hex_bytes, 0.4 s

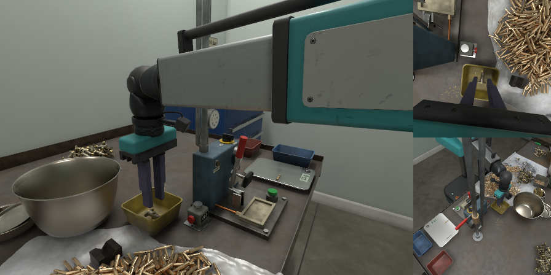R -121 307 467, 0 100 0, -54 0 -84, 28. Camera 380, 1 31 95, 100 -2 0

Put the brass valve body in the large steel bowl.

7E27FB9B1800800800CBD
